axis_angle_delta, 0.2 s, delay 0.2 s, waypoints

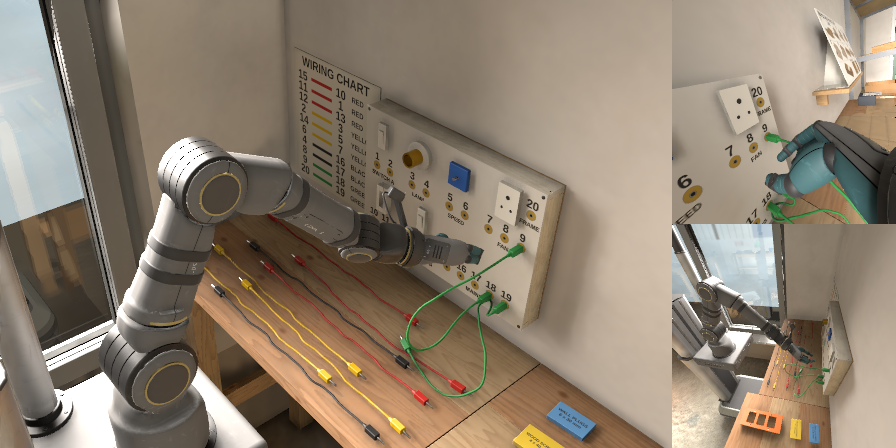R 610 -70 264, 84 21 -50, 28 -96 6, 11, tips 12 23 104, 13 56 105, 6 37 62. Base. Camera -183 -690 993, 52 64 -57, 77 -63 0

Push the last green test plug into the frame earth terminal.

position: -2.7 7.1 -6.7; rotation: -0.12 0.01 0.99 25.7; gripper: 1.1; thumb: 0.0 0.0 0.0; index: 0.0 -0.1 0.0; middle: 0.0 0.0 0.0
base: 0.0 0.0 0.0
